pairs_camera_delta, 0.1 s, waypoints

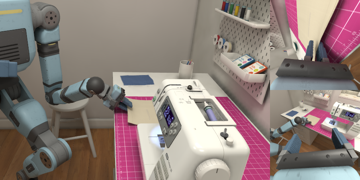R -347 -60 692, 80 -1 59, 59 14 -80, 94. L -31 71 1128, 79 52 33, -61 73 30, 14. Camera 1334, 5 -90 -44

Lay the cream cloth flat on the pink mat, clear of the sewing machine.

L: position x=-2 y=-1 z=+0 rotation rx=+0.0 ry=-0.1 rz=+0.1
